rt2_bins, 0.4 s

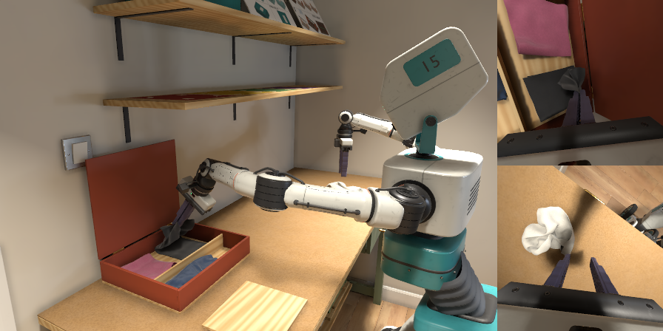R 504 -425 151, 0 0 -100, -57 82 0, 49. L 735 366 105, 58 10 -81, 80 13 59, 3. Base. Camera -179 1092 596, 62 -75 -25, -77 -63 -1

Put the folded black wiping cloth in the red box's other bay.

0 128 128 128 128 128 128 156 114 126 119 130 123 128 247 128 128 128
